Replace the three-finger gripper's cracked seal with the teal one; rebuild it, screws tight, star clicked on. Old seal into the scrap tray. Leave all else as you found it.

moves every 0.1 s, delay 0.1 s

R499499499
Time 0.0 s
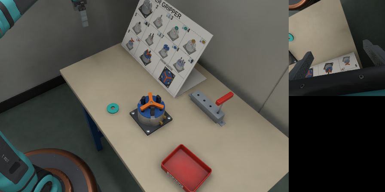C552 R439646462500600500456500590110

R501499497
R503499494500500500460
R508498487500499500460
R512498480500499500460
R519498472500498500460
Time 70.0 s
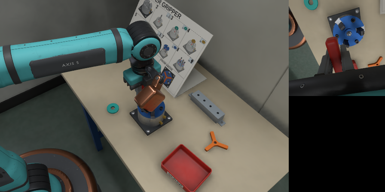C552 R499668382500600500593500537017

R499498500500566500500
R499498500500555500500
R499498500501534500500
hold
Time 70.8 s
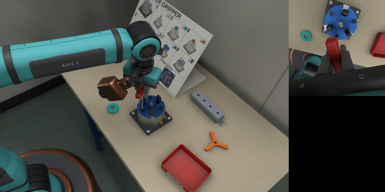C552 R499668382500600501591500459017

R499501499
R499503499499501501500
R499505500499499500500
R499504500500493500500
R499502499500483500500
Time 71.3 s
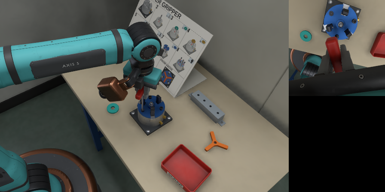C552 R499670382500600500591500459017

R499499499500465500500
R499499499499448500500
R499499499499437500500
R499499499499433500500
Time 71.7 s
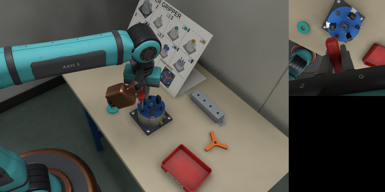C552 R499670382500600501600500504017

R499499499499432500500
R499499499500432499500
R499499499500432499500
R499499499500432499500
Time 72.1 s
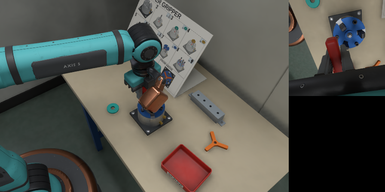C552 R500670382499600500565500576017

R499499500499432499500
R499499500500432499500
R499499500500432500500
R499499499500432500500
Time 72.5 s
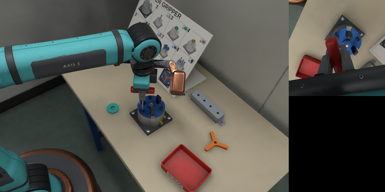C552 R499670382500600500487500599017

R499499499500433500500
R499499499500433500500
R499499499500432500500
R499499499500432500500
